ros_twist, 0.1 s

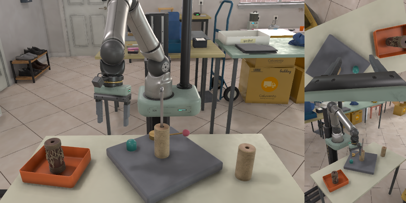R 561 -164 226, 17 -5 -98, -29 -96 0, 82. Base. Camera 1335 -32 641, -91 0 -41, 1 100 -2

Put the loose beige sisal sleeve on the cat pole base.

twist: {linear: {x: 0.031, y: 0.232, z: 0.034}, angular: {x: -0.04, y: -0.02, z: 0.45}}
gripper: {position: 0.082}
cmd_vel: {linear: {x: 0.000, y: 0.000}, angular: {z: 0.00}}
